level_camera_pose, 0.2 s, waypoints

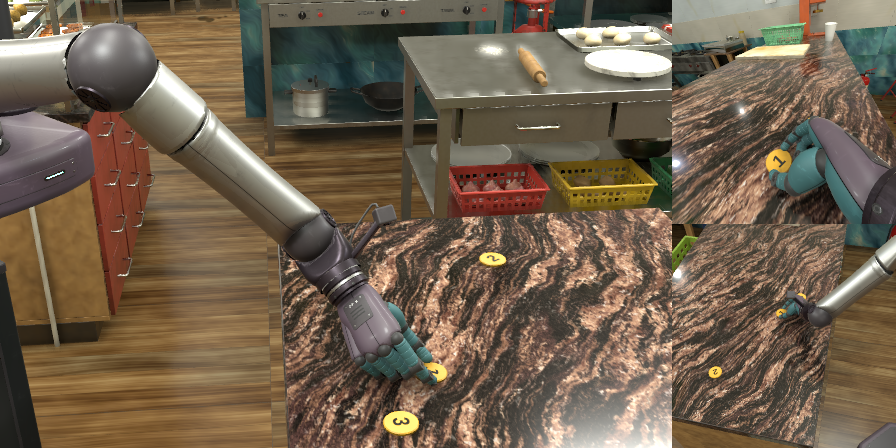R 110 674 939, 66 75 3, 5 -1 -100, 20, tips 17 23 125, 15 72 126, 6 44 70, -10 40 63, -22 40 57. Camera 688, -1 44 90, 100 1 0
R528669485566575503505499400020t500500500i500500500m500500500r500500500l500500500

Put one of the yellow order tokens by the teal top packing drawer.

R528668486566575504506500400000t499507499i500490498m500500499r500500499
